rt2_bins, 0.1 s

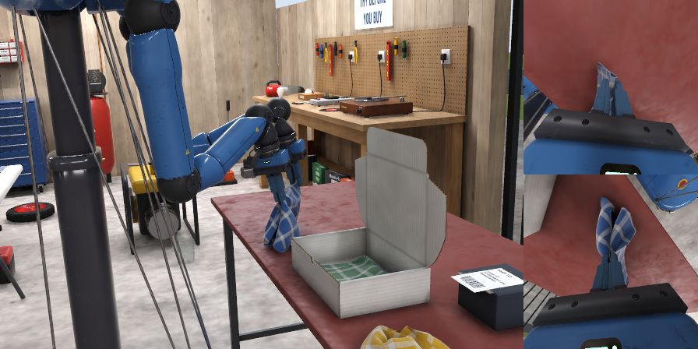R 397 -17 134, 21 0 -98, -79 58 -18, 3. L 490 114 134, 22 0 -98, 79 -58 18, 11. Base. Camera -22 -1409 527, 25 94 -22, 96 -27 -5

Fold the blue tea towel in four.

0 134 137 121 128 132 129 239 134 137 121 129 131 130 241 128 128 128
